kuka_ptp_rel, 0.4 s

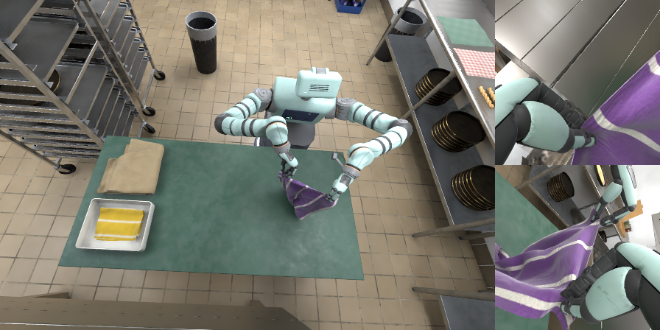R joints 113 61 -45 94 119 -99 26, 582 -106 331, 35 -11 -93, 48 87 7, 0, tips 11 32 105, 17 40 105, 3 42 106. L joints 133 64 -88 92 91 -51 60, 668 70 329, 42 -20 -88, -79 39 -47, 0, tips 12 -33 106, 18 -41 105, 5 -41 107. Torso joints 122. Base. Camera 955 -280 1147, -43 2 -90, -9 99 7

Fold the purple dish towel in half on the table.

R: PTP_REL {A1 1.47, A2 0.10, A3 0.66, A4 -2.07, A5 2.93, A6 -1.80, A7 -2.82}
L: PTP_REL {A1 1.32, A2 -1.10, A3 0.79, A4 -2.02, A5 2.92, A6 -1.74, A7 -1.69}
